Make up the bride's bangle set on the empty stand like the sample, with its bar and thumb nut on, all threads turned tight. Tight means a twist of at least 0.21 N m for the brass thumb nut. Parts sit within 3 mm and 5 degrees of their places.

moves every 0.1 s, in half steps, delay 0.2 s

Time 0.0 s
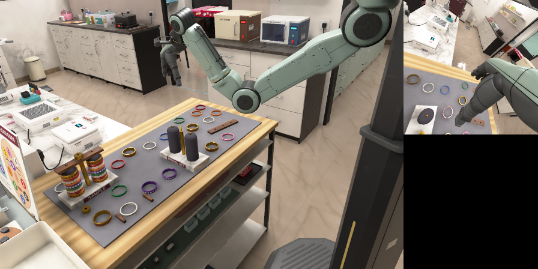C531 R462599529500600500455500589115t519487648i527625649m505626650r484626645e533607486

hold
B501500503
B503500511
B507500521
R499500499 B510500531
B513500541
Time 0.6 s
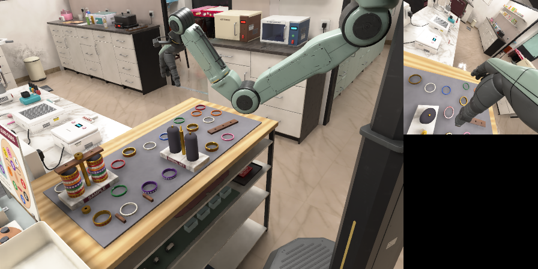C531 R460599526500600500453500588115t519487648i527625649m505626650r484626645e532607485

B515501549
R499500499 B517501555
B518501558
R499500499 B519501561
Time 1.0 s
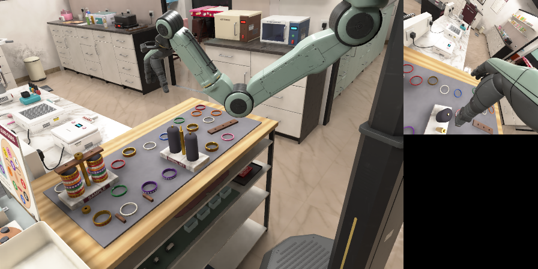C531 R447599510500600500442500581115t519487648i527625649m505626650r484626645e525607479

B519501562
B519501562
B519501559
B517501554
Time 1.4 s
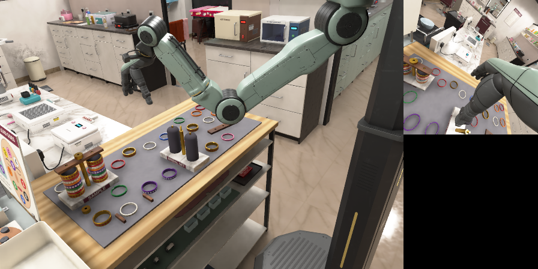C531 R433599483500600500428500569115t519487648i527625649m505626650r484626645e515607468

B515501548
B512501540
B510501531
R503500503 B507500522
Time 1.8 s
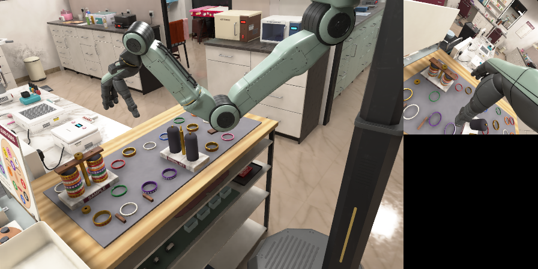C531 R425599459500600500418500557115t519487648i527625649m505626650r484626645e509607457

B504500512
R502500504
hold
hold
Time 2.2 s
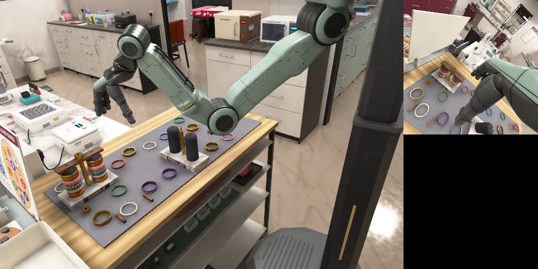C531 R424599451500600500415500552115t519487648i527625649m505626650r484626645e506607452

hold
hold
hold
R500492500e500492500
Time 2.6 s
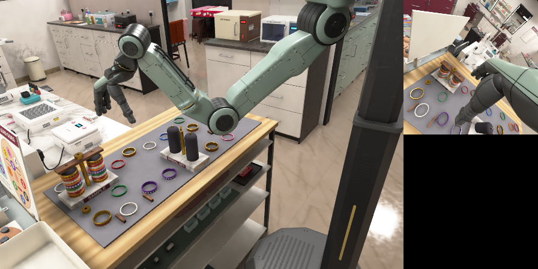C531 R424599451500600500415500552115t519487648i527625649m505626650r484626645e506607452

R500478500e500478500
R500464500e500464500
R501454501e499456499
R501444501e496450499
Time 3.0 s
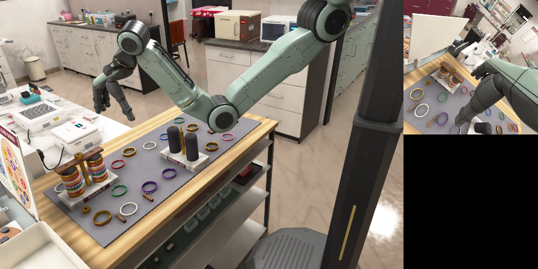C531 R424596451500600500415500552115t519487648i527625649m505626650r484626645e506605452

R500448500e496452499
R500456500e499458499
R500462500e500462500
R500462500e500462500
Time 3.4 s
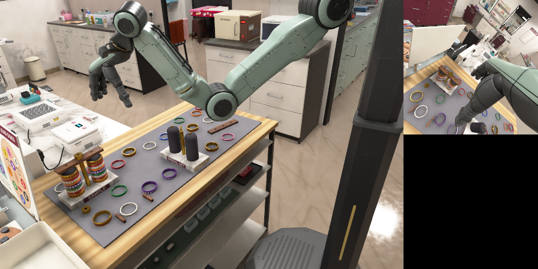C531 R424585451500600500415500552115t519487648i527625649m505626650r484626645e506594452

R500464500e501462501
R500462500e501460501
R500460500e500460500
R500462500e500462500
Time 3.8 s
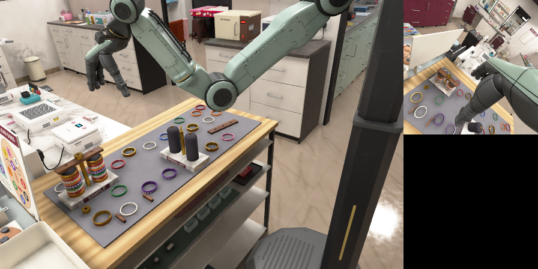C531 R424576451500600500415500552115t519487648i527625649m505626650r484626645e506586452

R500472500e504468501
R501486501e507482501
hold
hold
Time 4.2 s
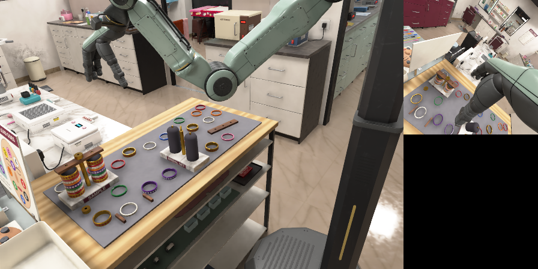C531 R424569451500600500415500552115t519487648i527625649m505626650r484626645e506578452

R500500500
hold
R500500500t500501500i500499500m500499500r500499500
R497508509500498500500t500504501i500496501m500495500r500496500
R495522520500496500500t500507501i500493501m500492500r500492500
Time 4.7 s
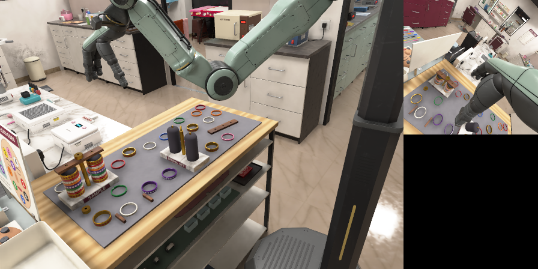C531 R424569451500600500415500552115t519487648i527625649m505626650r484626645e507577452

R488544539500494500500t500510501i500491501m500490500r500490500
R483562556500492500500t500511500i500490500m500490500r500489500
R481574567500492500500t500511500i500490500m500489500r500489500
R481576570499492501500t500510500i500490500m500490500r500490500
